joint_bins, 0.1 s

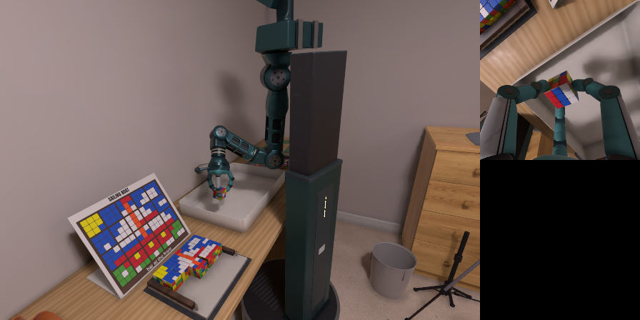R joints -54 -4 130 42 -112 118, 179 251 935, 4 2 -100, 73 -68 1, 45, tips 0 -30 152, 26 15 152, -27 16 152. Torso joints 747. Base. Camera -584 768 1443, 71 -60 -38, -66 -75 -7

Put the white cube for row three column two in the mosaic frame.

110 140 112 124 129 153 52 128 128 128 128 128 128 128 128 128 128 128 128 128
